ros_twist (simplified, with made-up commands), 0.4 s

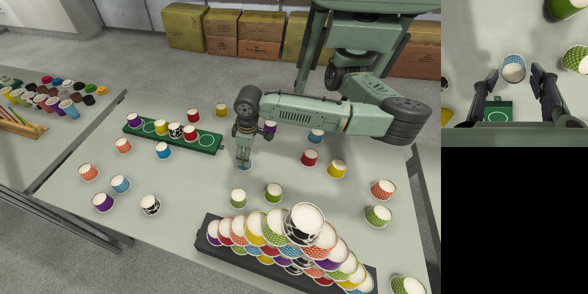R 590 -284 889, 0 0 -100, 100 -1 0, 62. Base. Camera 1037 -183 1517, -57 -25 -78, -33 94 -7

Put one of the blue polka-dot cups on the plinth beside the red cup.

twist: {linear: {x: -0.005, y: 0.006, z: -0.056}, angular: {x: 0.00, y: 0.00, z: 0.00}}
gripper: {position: 0.062}
cmd_vel: {linear: {x: 0.000, y: 0.000}, angular: {z: 0.000}}
